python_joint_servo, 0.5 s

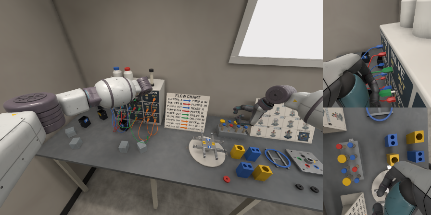R joints 82 79 -74 99 -85 64 -17, 693 -493 1070, 70 51 -49, -43 -24 -87, 6, tips 24 39 134, 26 78 135, 9 54 93. L joints 97 23 -93 73 -135 95 -37, 907 155 1048, 40 -5 -91, -11 -99 1, 0, tips 22 -47 133, 28 -63 136, 9 -57 78. Torso joints 541. Base. Camera 152 -6 1536, 81 -6 -58, -7 -100 0
right.servo_j([1.424, 1.375, -1.286, 1.722, -1.485, 1.117, -0.293])
right.gripper.move(0.006)
right.move_thumb(0.024, 0.039, 0.134)
right.move_index(0.026, 0.078, 0.135)
right.move_middle(0.009, 0.054, 0.093)
left.servo_j([1.689, 0.405, -1.629, 1.272, -2.356, 1.654, -0.652])
left.gripper.move(0.000)
left.move_thumb(0.022, -0.047, 0.133)
left.move_index(0.028, -0.063, 0.136)
left.move_middle(0.009, -0.057, 0.078)
torso.move(0.541)
base.move(0.000, 0.000, 0.000)

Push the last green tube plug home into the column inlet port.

right.servo_j([1.470, 1.317, -1.346, 1.724, -1.506, 1.158, -0.312])
right.gripper.move(0.007)
left.servo_j([1.687, 0.403, -1.629, 1.267, -2.355, 1.650, -0.654])
left.gripper.move(0.001)
left.move_thumb(0.026, -0.059, 0.127)
left.move_index(0.031, -0.051, 0.127)
left.move_middle(0.009, -0.056, 0.078)
